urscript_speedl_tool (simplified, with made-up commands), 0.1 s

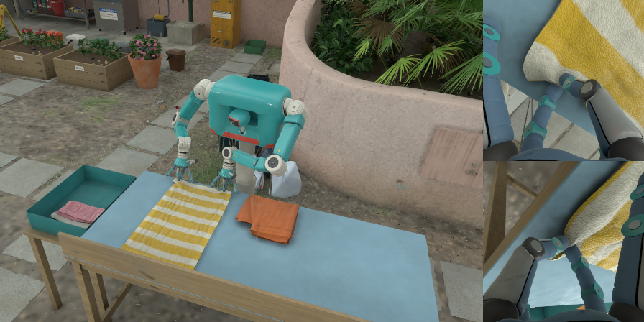R -293 1269 1755, -10 93 -35, -31 -37 -88, 0, tips 0 -3 122, 85 0 118, 0 10 124, -84 0 118. L -31 1267 1666, -12 94 -33, -29 -35 -89, 0, tips 0 3 125, 76 0 121, 0 -10 125, -76 0 121. Base. Camera 2095, 3 54 84, 100 -5 0

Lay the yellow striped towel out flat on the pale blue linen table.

right: speedl(in_tool([0.002, -0.004, -0.007, 0.05, -0.01, -0.01]), a=5)
right: rq_move(200)
right: set_thumb([0.000, -0.135, 0.027])
right: set_index([0.017, 0.000, -0.014])
right: set_middle([0.000, 0.160, 0.047])
right: set_ring([-0.049, 0.000, -0.038])
left: speedl(in_tool([0.000, -0.002, 0.003, 0.05, 0.00, -0.01]), a=5)
left: rq_move(199)
left: set_thumb([0.000, 0.156, 0.033])
left: set_index([0.040, 0.000, -0.031])
left: set_middle([0.000, -0.169, 0.047])
left: set_ring([-0.037, 0.000, -0.027])
set_base([0.000, 0.000, 0.00])
